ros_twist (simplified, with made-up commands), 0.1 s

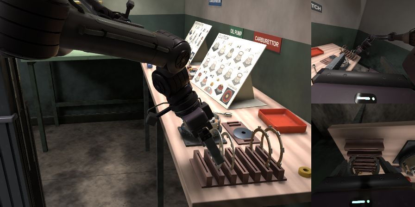R 494 -328 35, 48 -10 -87, 0 99 -12, 97. L 344 85 271, 27 -96 -7, -93 -28 25, 110. Base. Camera 284 -906 388, 12 93 -36, 99 -13 -1

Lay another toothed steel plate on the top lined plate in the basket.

right_twist: {linear: {x: -0.001, y: 0.010, z: 0.142}, angular: {x: 0.00, y: 0.03, z: 0.05}}
right_gripper: {position: 0.088}
left_twist: {linear: {x: 0.000, y: 0.000, z: 0.000}, angular: {x: 0.00, y: 0.00, z: 0.00}}
left_gripper: {position: 0.110}
cmd_vel: {linear: {x: 0.000, y: 0.000}, angular: {z: 0.00}}
